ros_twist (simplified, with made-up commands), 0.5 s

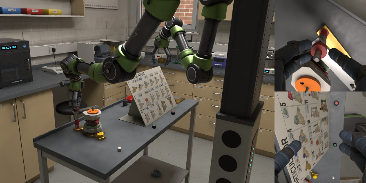R 426 -392 332, 0 0 -100, -100 -3 0, 61, tips 0 -40 146, 12 39 147, -12 38 147. L 661 78 137, -5 11 -99, 41 -90 -12, 27, tips 0 22 145, 12 -22 147, -12 -21 147. Base. Camera -249 917 590, 52 -81 -29, -84 -54 2

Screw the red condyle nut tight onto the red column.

right_twist: {linear: {x: 0.000, y: 0.000, z: 0.000}, angular: {x: 0.00, y: 0.00, z: 0.00}}
right_gripper: {position: 0.062}
right_thumb: {thumb_x: 0.000, thumb_y: 0.000, thumb_z: 0.000}
right_index: {index_x: 0.000, index_y: 0.000, index_z: 0.000}
right_middle: {middle_x: 0.000, middle_y: 0.000, middle_z: 0.000}
left_twist: {linear: {x: -0.003, y: 0.001, z: -0.001}, angular: {x: 0.00, y: 0.00, z: -1.03}}
left_gripper: {position: 0.018}
left_thumb: {thumb_x: 0.000, thumb_y: -0.008, thumb_z: 0.000}
left_index: {index_x: 0.000, index_y: 0.010, index_z: -0.001}
left_middle: {middle_x: 0.000, middle_y: 0.007, middle_z: 0.000}
cmd_vel: {linear: {x: 0.000, y: 0.000}, angular: {z: 0.000}}
